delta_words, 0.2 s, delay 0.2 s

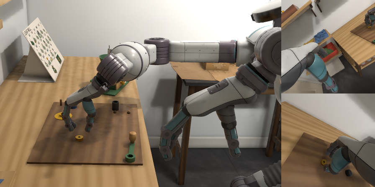R -190 598 1160, 2 100 1, -97 1 23, 38, tips 21 29 153, 33 87 155, 9 88 155. L 145 377 651, 0 100 0, 100 0 4, 119, tips 21 13 152, 30 -130 154, 6 -130 154. Base. Camera 665, 2 37 93, 100 -5 0

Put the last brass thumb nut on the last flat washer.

R left 1 down 6 near 1 tipleft 1t500500500i500500500m500500500 L up 1 away 1 tipaway 0 B500500500
